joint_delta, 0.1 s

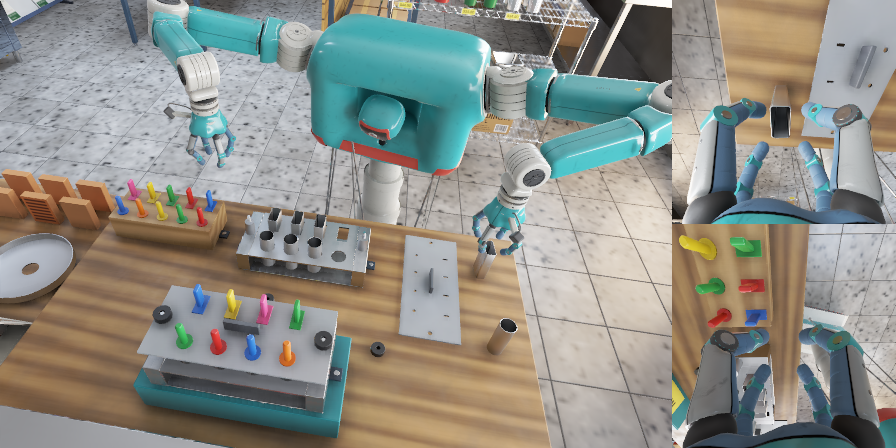R joints 74 88 -63 124 102 -88 -93, 369 -342 185, 0 0 -100, -84 54 0, 46, tips 0 -30 123, 30 0 123, 0 30 123, -30 0 123. L joints 90 93 -97 141 -89 69 36, 300 329 113, 0 -1 -100, 89 -46 1, 53, tips 0 33 123, 33 0 123, 0 -34 123, -33 0 123. Torso joints 412. Camera 1059 209 810, -67 -23 -70, -36 93 5

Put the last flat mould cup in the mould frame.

R500500500500500500500501t500500500i500500500m500500500r500500500 L497498498500497500499501t500500500i500500500m500501500r500500500
